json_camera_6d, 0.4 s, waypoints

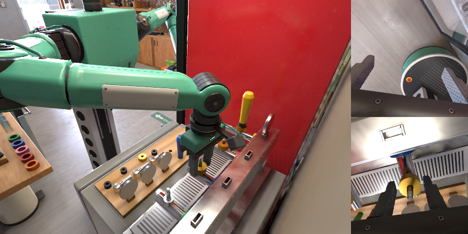R 65 127 506, -1 84 54, -72 37 -58, 44. L 58 -181 1373, 1 84 54, 2 54 -84, 110. Base. Camera 1431, -1 -84 -55
{"right": {"position": [0.065, 0.127, 0.506], "rotation": [0.692, 0.396, -0.604, -0.722, 0.373, -0.583], "gripper": 0.044}, "left": {"position": [0.058, -0.181, 1.373], "rotation": [1.000, -0.017, 0.009, 0.017, 0.538, -0.843], "gripper": 0.110}, "base": [0.000, 0.000, 0.000]}

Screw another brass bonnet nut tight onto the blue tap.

{"right": {"position": [0.065, 0.128, 0.507], "rotation": [0.693, 0.397, -0.602, -0.721, 0.375, -0.582], "gripper": 0.023}, "left": {"position": [0.057, -0.181, 1.373], "rotation": [1.000, -0.017, 0.009, 0.017, 0.538, -0.843], "gripper": 0.110}, "base": [0.000, 0.000, 0.000]}
